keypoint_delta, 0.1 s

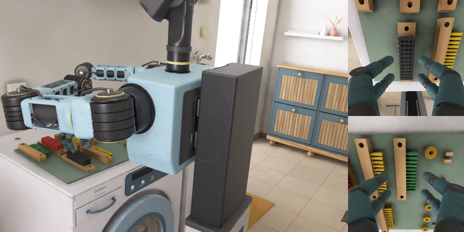R -344 490 1367, 0 100 0, 64 0 77, 58, tips 19 -37 131, 19 37 131, -19 37 131, -19 -37 131. L -314 491 1122, 0 100 0, 65 0 76, 42, tips 18 29 131, 19 -29 131, -19 -30 131, -19 30 131. Base. Camera 1420, 2 30 95, 100 -6 0

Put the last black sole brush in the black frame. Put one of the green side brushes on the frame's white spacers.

R499503499498500497504500504t500500500i500500500m500500500r500500500 L500504500i500500500m500500501r500500500 B500500500
